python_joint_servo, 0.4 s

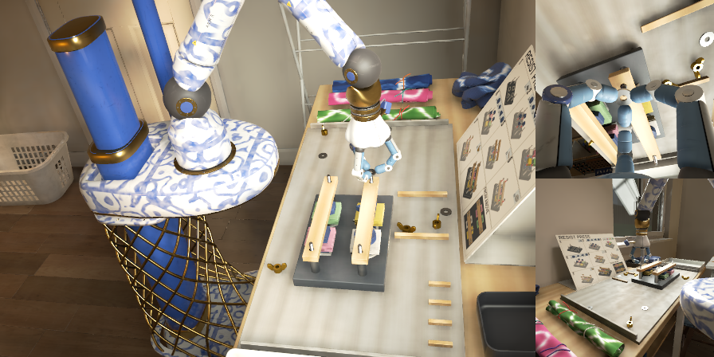R joints -19 29 -36 112 23 47 21, 478 -76 113, 1 0 -100, 63 -78 0, 18, tips 0 -18 132, 14 8 132, -14 8 132. Torso joints 521. Base. Camera 604 -1027 830, -29 76 -58, 96 23 -18
arm.servo_j([-0.327, 0.504, -0.627, 1.946, 0.405, 0.812, 0.365])
arm.gripper.move(0.018)
arm.move_thumb(0.000, -0.018, 0.132)
arm.move_index(0.014, 0.008, 0.132)
arm.move_middle(-0.014, 0.008, 0.132)
torso.move(0.521)
base.move(0.000, 0.000, 0.000)

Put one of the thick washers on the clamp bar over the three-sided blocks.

arm.servo_j([-0.308, 0.518, -0.612, 1.952, 0.424, 0.797, 0.345])
arm.gripper.move(0.003)
arm.move_thumb(0.000, -0.016, 0.131)
arm.move_index(0.010, 0.006, 0.130)
arm.move_middle(-0.010, 0.006, 0.130)
